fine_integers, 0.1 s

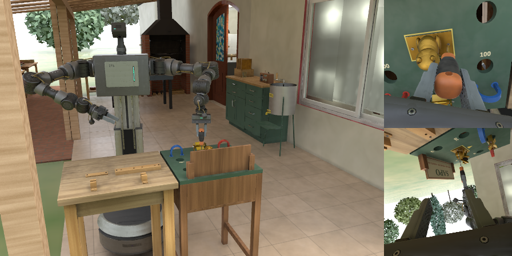R 436 -34 273, 24 88 -42, -96 26 0, 51. L 503 472 183, 0 0 -100, -18 -98 0, 32. Base. Camera 2307 184 747, -95 12 -28, 13 99 -1
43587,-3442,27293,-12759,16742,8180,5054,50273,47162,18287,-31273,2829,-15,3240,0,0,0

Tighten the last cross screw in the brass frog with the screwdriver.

43573,-3457,27261,-12753,16752,8190,5054,50296,47158,17783,-31358,1672,-21,34,-6,0,-4
